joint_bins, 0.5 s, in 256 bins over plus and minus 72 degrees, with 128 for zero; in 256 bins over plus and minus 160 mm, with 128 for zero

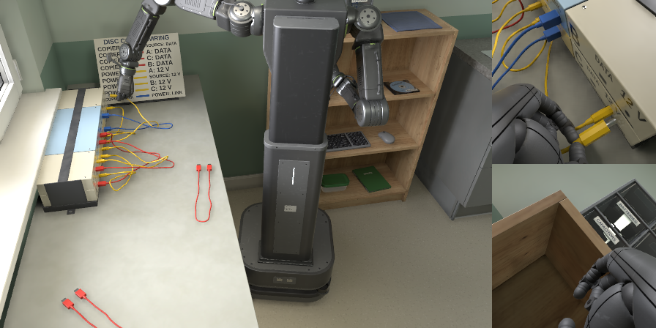R joints -45 8 -6 128 -53 23 41, 336 -105 936, 83 27 -49, 37 40 84, 13, tips 14 21 90, 14 57 91, 6 37 62, -9 34 55, -18 32 51. L joints 123 63 135 77 -19 22 -27, 135 738 873, 28 46 -85, 89 21 41, 0, tips 15 -32 90, 16 -45 91, 5 -38 53, -9 -35 47, -18 -35 43. Torso joints 785. Base. Camera -1433 84 1783, 79 6 -62, 8 -100 1

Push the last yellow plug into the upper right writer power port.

128 128 128 128 128 128 128 42 128 128 128 128 128 128 128 128 128 128 128 128 128 128 128 138 134 125 121 129 139 118 0 128 128 128 128 128 128 128 128 128 128 128 128 128 128 128 128 128 128 128
